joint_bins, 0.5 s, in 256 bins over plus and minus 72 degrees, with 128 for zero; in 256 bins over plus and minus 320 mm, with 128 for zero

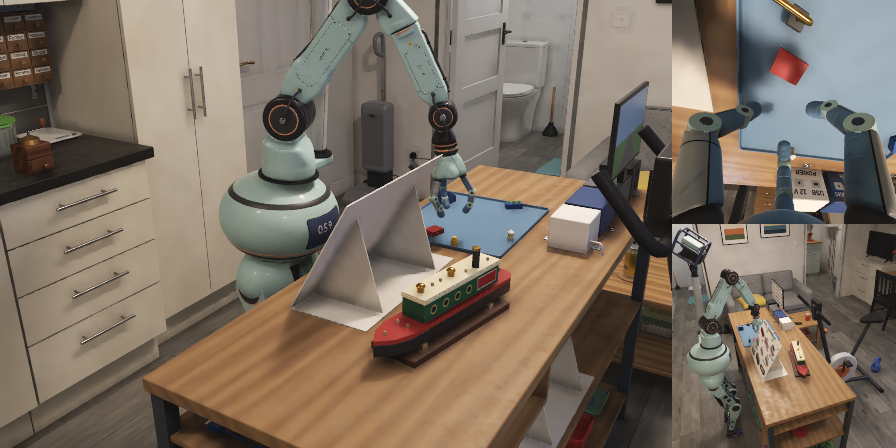R joints -21 25 125 -5 19 -47, 393 152 85, 11 4 -99, 30 95 7, 58, tips 0 -37 147, 32 18 147, -32 19 147. Torso joints 315. Base. Camera 1090 -1441 719, -52 77 -37, 84 55 -2

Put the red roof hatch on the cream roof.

121 137 127 125 131 137 105 128 128 128 128 128 128 128 128 128 128 128 128 128
